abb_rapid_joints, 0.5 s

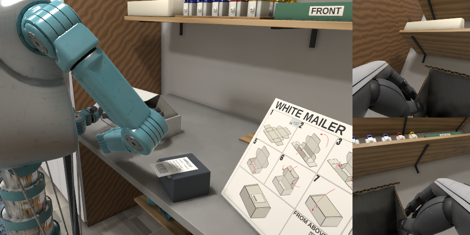R joints 38 28 -95 96 -70 -94 169, 466 -95 914, 90 41 -14, 42 -73 53, 2, tips 21 37 125, 21 60 127, 4 48 123. L joints 38 28 -95 97 -69 -95 169, 465 106 915, 91 -39 -15, -40 -75 -53, 0, tips 18 -38 125, 19 -56 127, 4 -48 123. Torso joints 336. Base. Camera -221 -882 1269, 67 66 -33, 71 -71 2
T_ROB_R: MoveAbsJ [37.6,27.6,-94.9,96.4,-69.8,-93.6,168.7], vmax, fine, tool0;
T_ROB_R: g_MoveTo 2.0;
T_ROB_R: Set_thumb [20.8,36.9,124.8];
T_ROB_R: Set_index [20.9,59.7,126.9];
T_ROB_R: Set_middle [3.8,48.1,123.0];
T_ROB_L: MoveAbsJ [37.9,28.4,-95.4,97.2,-69.0,-95.5,168.5], vmax, fine, tool0;
T_ROB_L: g_MoveTo 0.0;
T_ROB_L: Set_thumb [17.7,-38.5,124.7];
T_ROB_L: Set_index [18.9,-55.7,126.9];
T_ROB_L: Set_middle [4.3,-48.3,123.3];
Set_torso [335.9];
Set_base [0.0,0.0,0.0];

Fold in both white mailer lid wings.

T_ROB_R: MoveAbsJ [36.7,29.3,-95.8,99.5,-71.2,-94.0,166.9], vmax, fine, tool0;
T_ROB_R: g_MoveTo 30.1;
T_ROB_R: Set_thumb [16.5,21.1,123.7];
T_ROB_R: Set_index [21.6,73.2,124.2];
T_ROB_R: Set_middle [3.8,67.4,124.1];
T_ROB_L: MoveAbsJ [37.5,29.3,-95.0,97.9,-69.8,-93.9,167.4], vmax, fine, tool0;
T_ROB_L: g_MoveTo 0.1;
T_ROB_L: Set_thumb [8.7,-57.5,116.1];
T_ROB_L: Set_index [19.6,-38.1,119.9];
T_ROB_L: Set_middle [4.5,-46.1,122.1];
Set_base [0.0,-0.3,0.0];
